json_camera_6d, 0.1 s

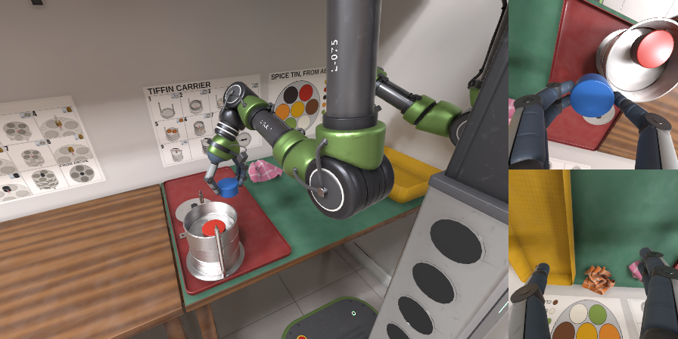R 367 -152 904, -3 77 63, -83 33 -44, 126, tips 0 -75 146, 12 74 147, -12 74 147. L -75 45 676, 4 86 50, -77 35 -54, 52, tips 0 34 145, 12 -34 147, -12 -35 147. Base. Camera 570, -4 -86 -50
{"right": {"position": [0.367, -0.152, 0.904], "rotation": [0.551, 0.543, -0.634, -0.834, 0.330, -0.442], "gripper": 0.126, "thumb": [0.000, -0.075, 0.146], "index": [0.012, 0.074, 0.147], "middle": [-0.012, 0.074, 0.147]}, "left": {"position": [-0.075, 0.045, 0.676], "rotation": [0.642, 0.364, -0.675, -0.766, 0.352, -0.538], "gripper": 0.052, "thumb": [0.000, 0.034, 0.145], "index": [0.012, -0.034, 0.147], "middle": [-0.012, -0.035, 0.147]}, "base": [0.000, 0.000, 0.000]}

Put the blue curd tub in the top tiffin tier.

{"right": {"position": [0.367, -0.152, 0.904], "rotation": [0.551, 0.542, -0.634, -0.834, 0.331, -0.441], "gripper": 0.126, "thumb": [0.000, -0.075, 0.146], "index": [0.012, 0.074, 0.147], "middle": [-0.012, 0.074, 0.147]}, "left": {"position": [-0.112, 0.068, 0.643], "rotation": [0.536, 0.403, -0.742, -0.843, 0.302, -0.445], "gripper": 0.037, "thumb": [0.000, 0.028, 0.144], "index": [0.012, -0.029, 0.146], "middle": [-0.012, -0.029, 0.146]}, "base": [0.000, 0.000, 0.000]}
